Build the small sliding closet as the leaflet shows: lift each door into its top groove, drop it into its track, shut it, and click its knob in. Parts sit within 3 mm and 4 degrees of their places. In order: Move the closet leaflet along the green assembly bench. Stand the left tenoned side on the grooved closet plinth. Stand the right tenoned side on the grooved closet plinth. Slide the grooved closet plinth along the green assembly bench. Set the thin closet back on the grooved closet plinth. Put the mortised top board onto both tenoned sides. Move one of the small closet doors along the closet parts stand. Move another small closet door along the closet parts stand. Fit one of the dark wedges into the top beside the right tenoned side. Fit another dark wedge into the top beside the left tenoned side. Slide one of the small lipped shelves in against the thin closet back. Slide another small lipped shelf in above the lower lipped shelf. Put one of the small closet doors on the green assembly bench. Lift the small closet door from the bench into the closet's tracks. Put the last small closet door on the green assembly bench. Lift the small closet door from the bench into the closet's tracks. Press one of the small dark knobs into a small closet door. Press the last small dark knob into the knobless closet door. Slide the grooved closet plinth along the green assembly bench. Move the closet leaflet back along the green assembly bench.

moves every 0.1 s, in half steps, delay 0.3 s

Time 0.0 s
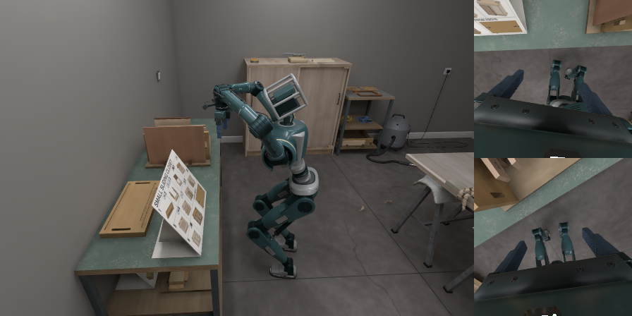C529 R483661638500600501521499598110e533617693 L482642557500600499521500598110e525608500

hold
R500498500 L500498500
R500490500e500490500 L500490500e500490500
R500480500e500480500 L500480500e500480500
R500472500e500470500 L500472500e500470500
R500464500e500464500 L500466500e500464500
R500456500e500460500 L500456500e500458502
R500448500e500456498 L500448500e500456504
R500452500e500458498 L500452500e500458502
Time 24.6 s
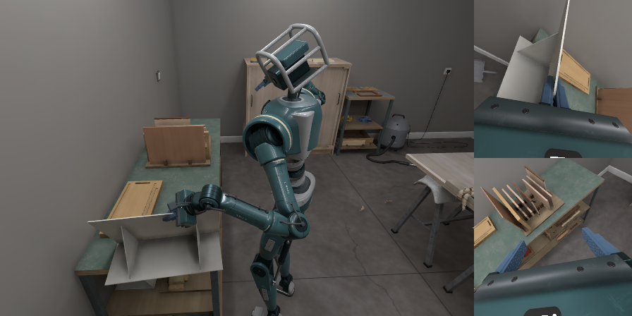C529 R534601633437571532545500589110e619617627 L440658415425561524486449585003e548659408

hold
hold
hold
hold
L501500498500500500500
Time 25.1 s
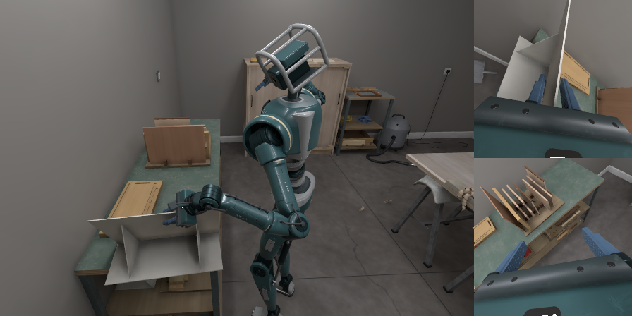C529 R534601633437571532545500589110e619617627 L440658416424561524486450585034e548659408

L508494496
L519484494
L536470490500500500500
L555458484
L557446485
L543436486
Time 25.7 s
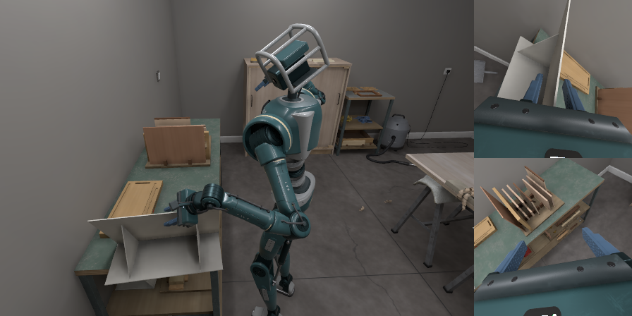C529 R534601632437571532545500589110e619617627 L442656415424561524486449585040e549658408

L526428493
L510424497
L502438501
L500466500
L498488499
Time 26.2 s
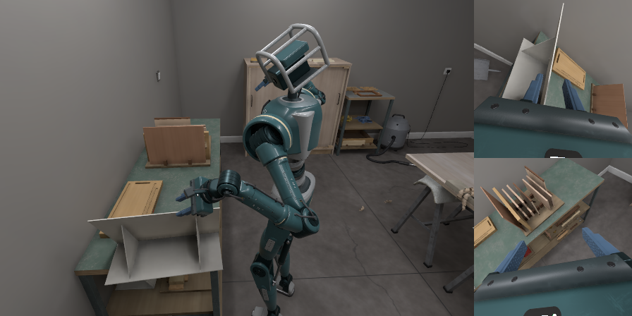C529 R534601633437571532545500589110e619617627 L454641411424561523486450585040e554653406

L498496499
hold
hold
hold
B502496503
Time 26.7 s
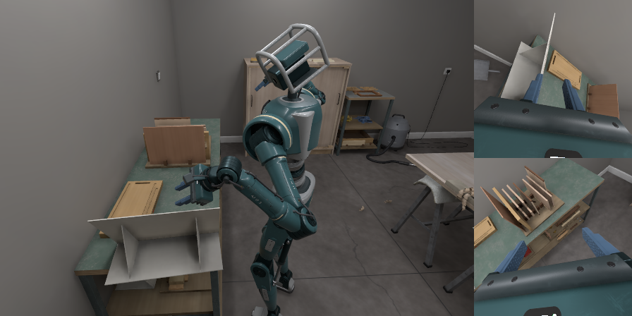C529 R534601632437571532545500589110e619617627 L454631411424561523486450585040e551649401

B505489507
B509482512
B513476516
B516472518
B517469520
B517469521
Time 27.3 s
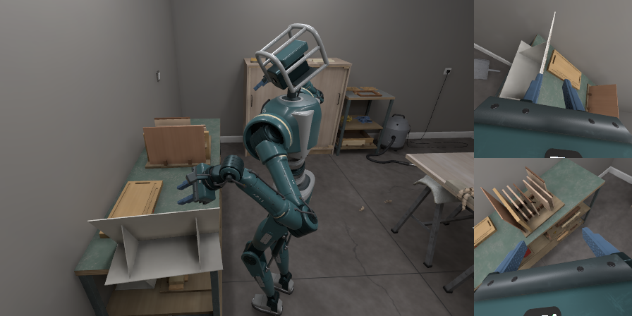C529 R531601636436571531544500590110e617617633 L456632413424561522484449585040e553649405

B516470520
B514473517
B512477515
B508484511
B504492506
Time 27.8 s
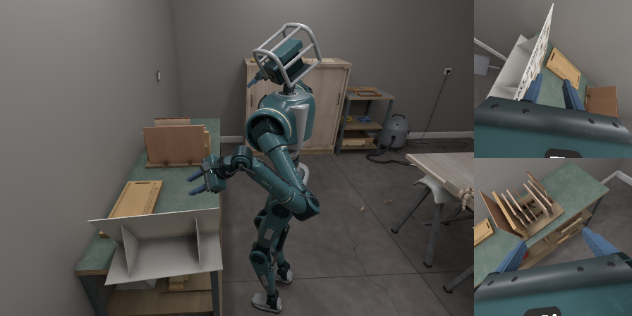C529 R521602653434571526537500593110e606617655 L462631425422561516478450583040e560649424

B502497502
B502494503
B504487507
B507480512
B509475515
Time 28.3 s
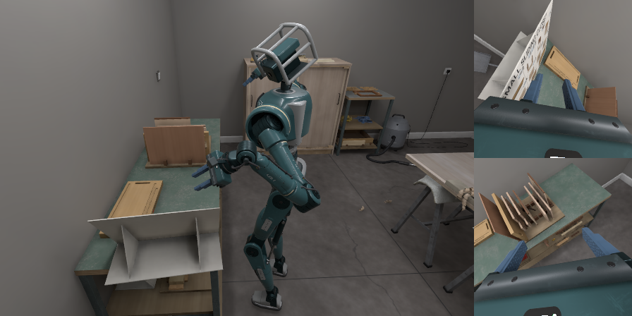C529 R515601660433571524533500594110e601617666 L465632430422561513475449583040e562649432

B511470518
B512467519
B512467519
B511469518
B510472517
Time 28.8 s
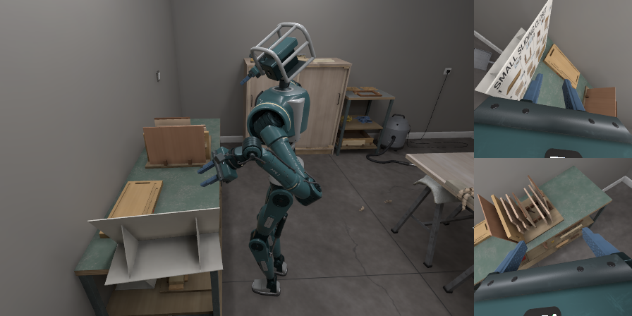C529 R509601669432571521529500596110e595617679 L470632437421561510471449581040e567649444

B508476514
B506482511
B504489507
B502495503
B501496502
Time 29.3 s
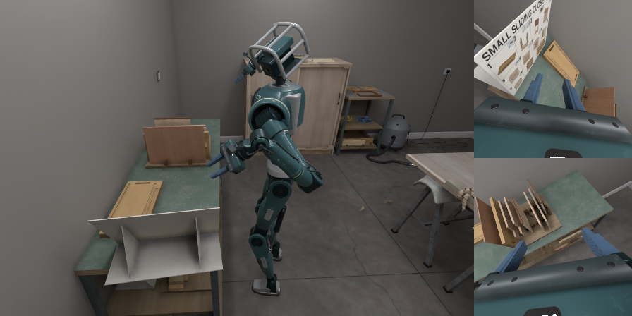C529 R500602683431571516522500597110e585617699 L476631449421561504466450579040e573649462

B502491505
B503483510
B505477514
B506472516
B507469518
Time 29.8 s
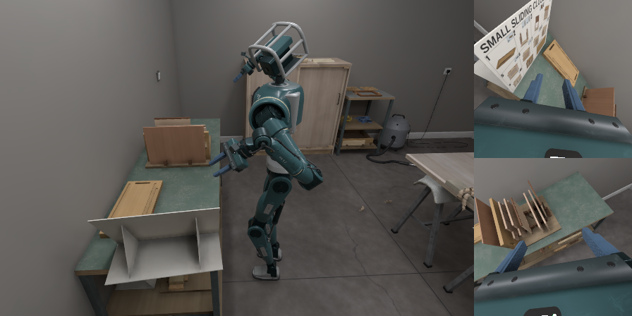C529 R498601686431571515520500598110e582617704 L479632452421561503464449578040e575649468

B507467519
B507468519
B507469518
B506473516
B505477514
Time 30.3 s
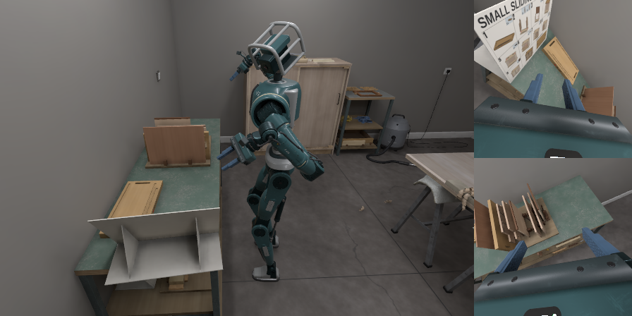C529 R490601699430571510514500599110e573617721 L486632463421561498459449576040e581649485

B504483510
B502491506
B501496502
B500496503
B500490506
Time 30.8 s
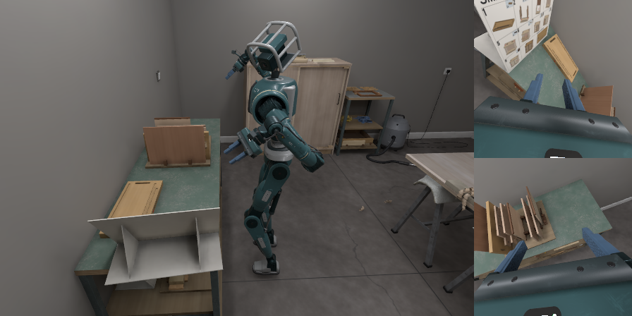C529 R483602709430571506508500600110e564617736 L492631474421561493455450574040e585649500

B501482510
L500498506 B502475513
B503471516
B503468518
B503467519
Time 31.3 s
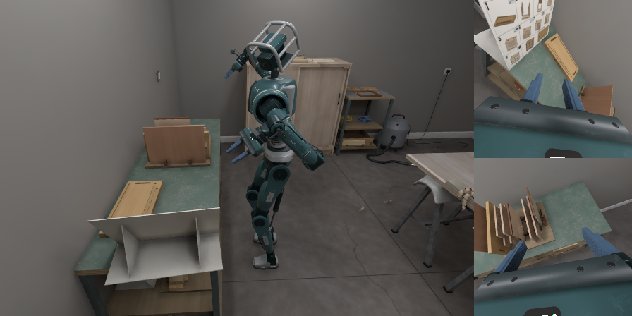C529 R481601712429571505506500600110e561617741 L495632477421561492453449573040e588649506

B503467519
B503469518
B502473516
B501478513
B501483510
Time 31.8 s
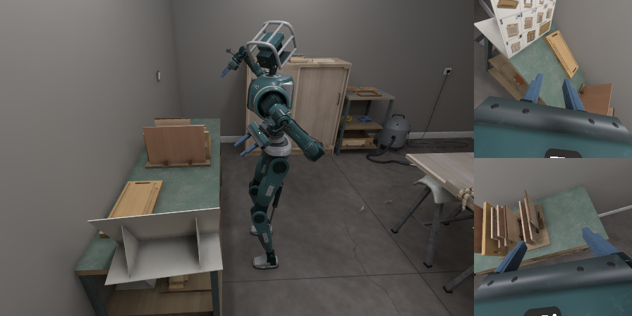C529 R473601724429571500499500600110e551617758 L503632491422561486449449569040e594649526

B501490506
hold
hold
hold
hold
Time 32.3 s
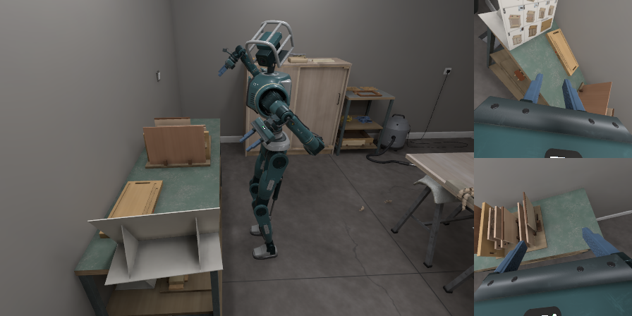C529 R467602732429571496495500600110e544617769 L508631500422561482445450567040e597649539

hold
hold
hold
E497500
E479500
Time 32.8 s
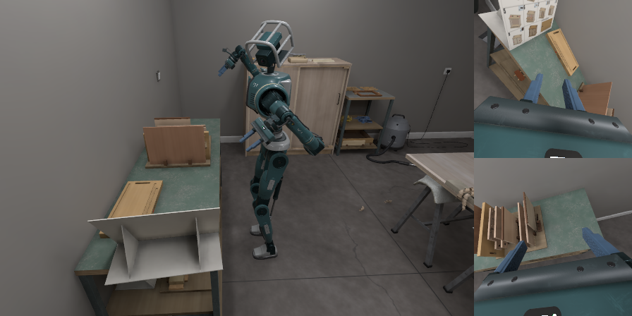C529 R467602731429571497495500600110e544617769 L508632500422561483445450567040e597649539

E449500
E416500
E391500
E382500
E389500
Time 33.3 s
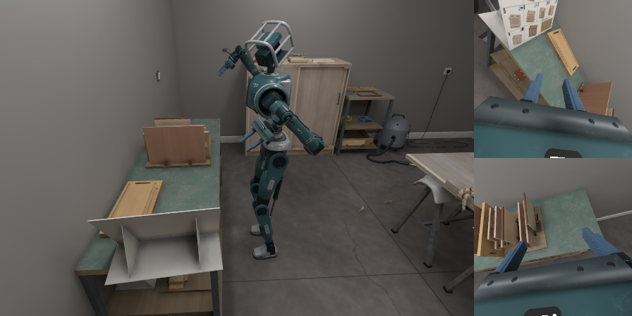C529 R467601731429571497495500600110e544617769 L508632500422561483445449567040e597649539

E413500
E448500
hold
hold
hold
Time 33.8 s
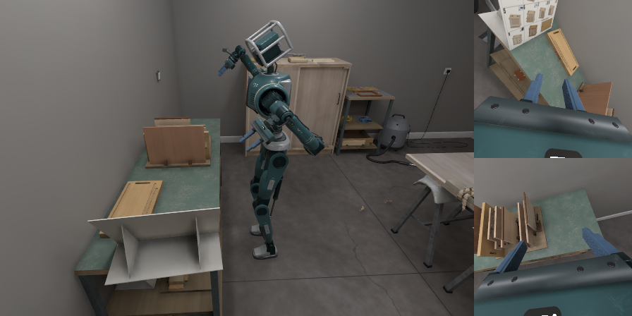C529 R467601731429571497495500600110e544617769 L508632500422561483445449567040e597649539

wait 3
B500501500
B498505503
B495512507
B491520511
B489526513
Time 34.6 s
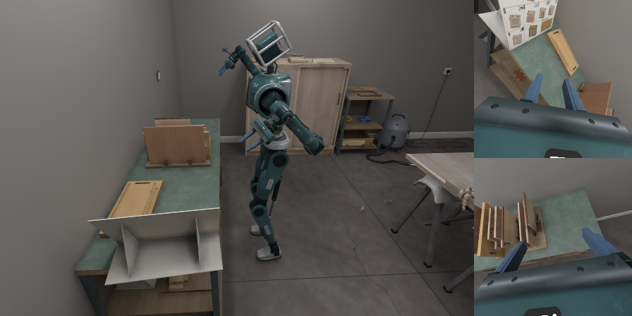C529 R467601731429571497495500600110e544617769 L508632500422561483445450567040e597649539

B487529515
B487530517
B487529516
B489526514
B492520511
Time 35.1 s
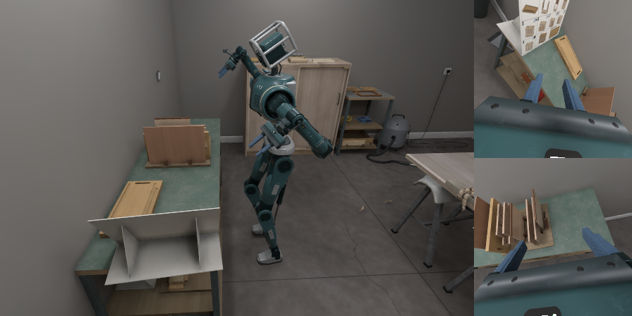C529 R469601717430571494491500600110e544617758 L519632487423561479443450564040e607649530

B495512507
B498505503
B498504502
B496510505
B494519510
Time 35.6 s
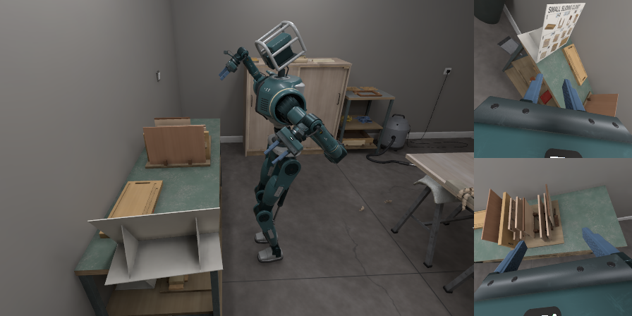C529 R471601699430571490486500599110e544617744 L533632472424561476440449562040e618649520

B492526513
B490530515
B489531516
B490530515
B491527513
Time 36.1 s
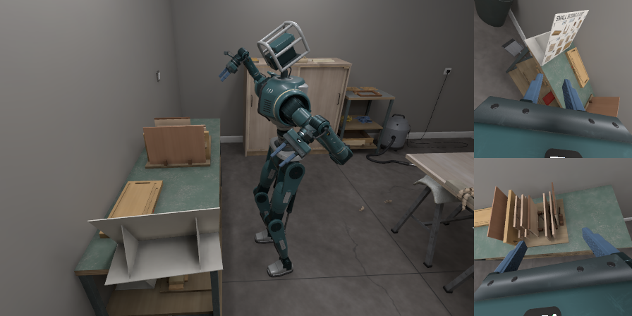C529 R472601690430571488483500599110e544617737 L540632465425561474438450560040e624649514

B493522511
B495515508
B498507504
hold
hold
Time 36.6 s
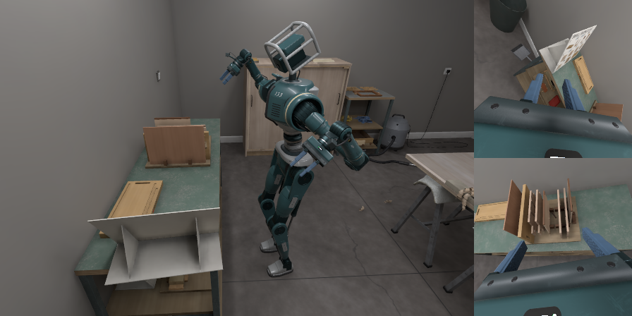C529 R476601670431571485478500598110e545617721 L556632449427561470435449556040e637649503

hold
hold
R495526477485504495460
R487554456471508491460
R484564451468508490460
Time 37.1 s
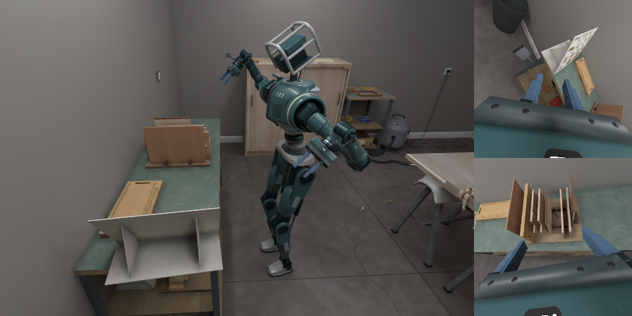C529 R476602668431571484477500597110e545617719 L557632448427561469434450556040e638649502

R485564449466508489460
R485562449466508489460e517522499
R484560451465508491460
R484560451463508491460
R489556455466508489463
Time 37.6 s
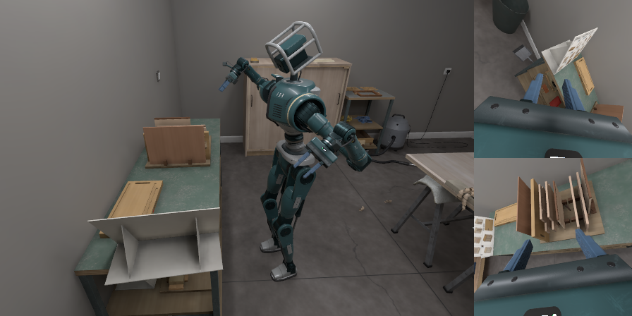C529 R473615658435571471484525596081e549620719 L558632447427561469434449556040e638649502

R490552459466510489500
R491548462466510489500e515516498
R496544467466510489500e513518493
R499538470468510488500
R501534475468510488500e517500499
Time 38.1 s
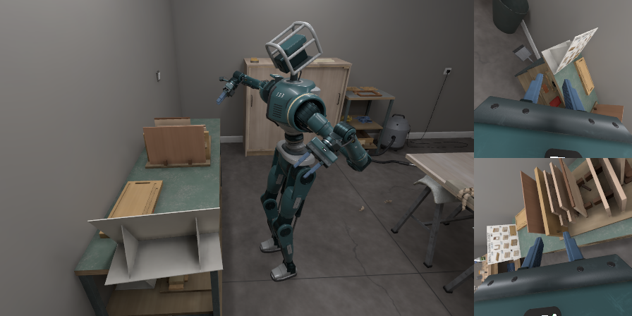C529 R470630645439565454496556583036e553623718 L558632447427561469434449556040e638649502

R503530478466510487500e520490502
R505528483466512487500e522478505
R507524483468512488500e519474506
R507522483470510489500e513472506
R505524483468510488500e505472506
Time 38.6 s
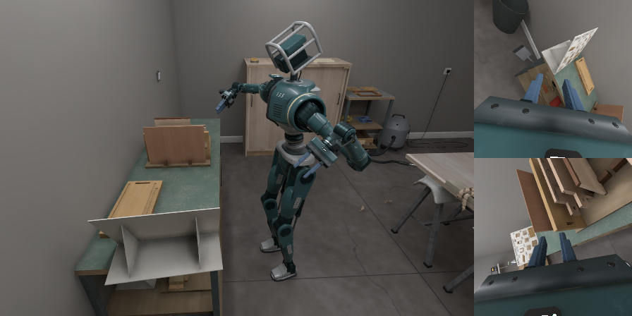C529 R470641637441554440511579561026e558624718 L558632447427561469434450556040e638649502

R505526485467512485500e501478504
R507524485469512486500
R507524485468512488500
R505524485468510488500
R505524485468510488500
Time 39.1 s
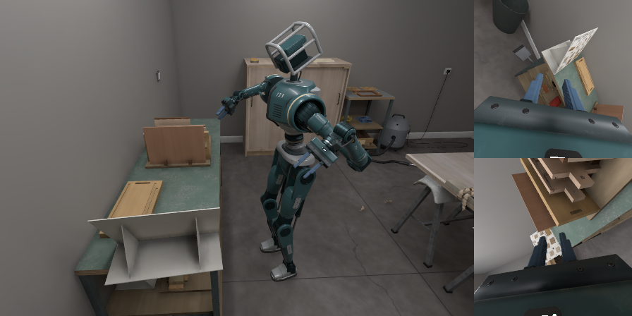C529 R471647632440542431527591532026e560617719 L558632447427561469434449556040e638649502

R507524485470510489500
R505514491482506492500
R501504496
hold
hold
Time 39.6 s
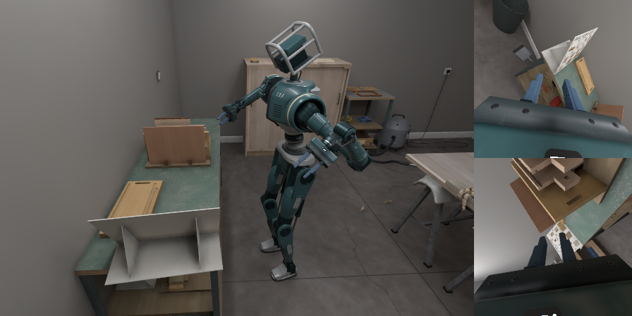C529 R473654628437528427540592500026e559619719 L558632447427561469434450556040e638649502

R504502495494500498500e488484505
R502508494489504496500e473472506 Le502500501
R499512496487506494500e475482505
R501510496489506494500e477488499
R502508494487506496500e470482501
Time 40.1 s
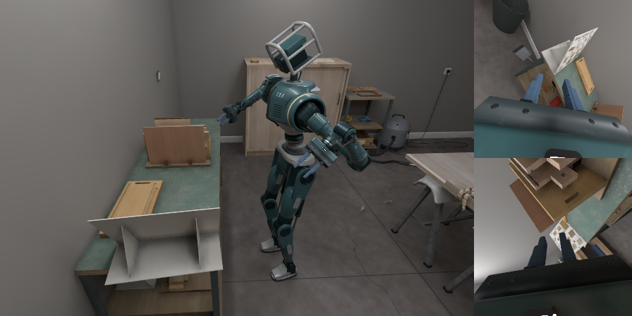C529 R474654627437526426542591496026e558619719 L558632447427561469434449556040e638649502

R503514490480508492500e451472501
R504522487472510489500e428470496
R505524485468510488500
R504524487468510488500
R504524487468512488500
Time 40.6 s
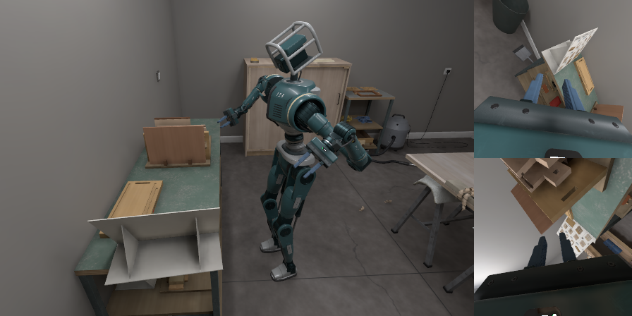C529 R474657625434519427547586480026e549613720 L558632447427561469434449556040e638649502

R502524488468512488500e427514473
R497524489470514489500e438528472
R492524491469516490500e444538470
R485524493468518494500e448546467
R482526497470518495500e456550465
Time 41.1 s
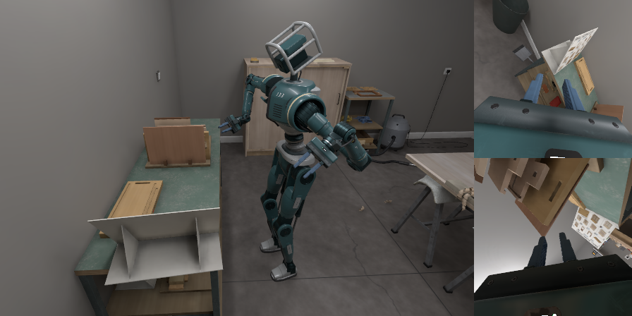C529 R475664622428505431553569451026e526611714 L558632447427561469434450556040e638649502

R477526499470520495500e468554467
R470526501471522497500e475556467
R467528504471524497500
R465528506473524498500
R465528506473524498500
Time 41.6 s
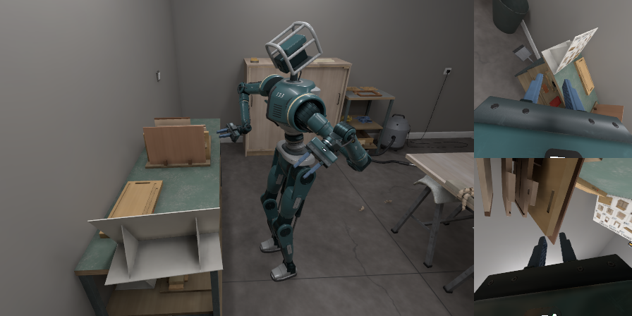C529 R471671620417492444546547425026e513624705 L558632447427561469434449556040e638649502

R467530504471524497500
R467530506471524497500
R467530506473524498500
R469528505473524498500
R473526506475522499500
